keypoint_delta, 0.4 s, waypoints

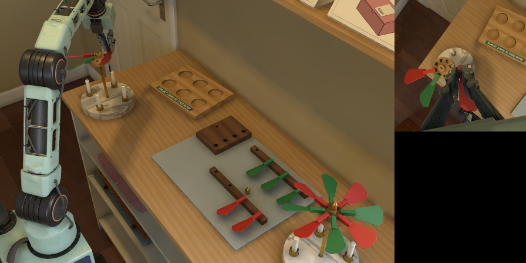R -315 883 1434, 3 93 37, 100 0 -8, 9. Base. Camera 2019, -1 67 75, 100 2 0

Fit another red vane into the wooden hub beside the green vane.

R445512490520497505502495506 B500500500
